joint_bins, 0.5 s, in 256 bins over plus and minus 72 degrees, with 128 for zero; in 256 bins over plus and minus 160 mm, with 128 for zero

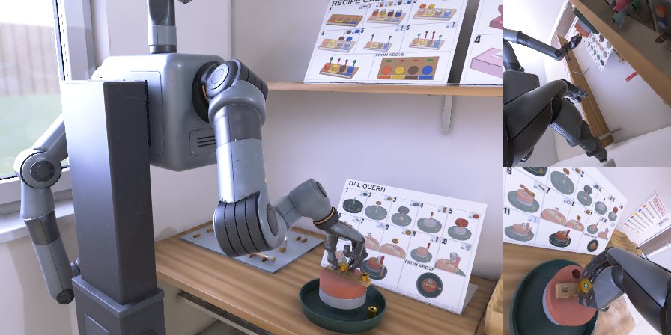R joints -35 35 -20 128 -19 -67 74, 342 -330 130, 0 -1 -100, 79 -61 0, 28, tips 15 24 123, 26 69 125, 6 66 124, -13 40 59. L joints -53 13 -20 62 -9 104 -91, 90 266 114, 88 34 32, -28 93 -22, 96, tips 17 13 122, 29 -106 123, 6 -107 125, -18 -107 121. Torso joints 852. Base. Camera -547 -792 614, 73 64 -23, 66 -75 0

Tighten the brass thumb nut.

123 190 132 126 179 198 74 75 129 129 128 128 128 128 128 130 128 128 128 134 128 128 128 127 128 129 128 255 128 128 128 128 128 128 128 128 128 128 128 128 128 128 128 128
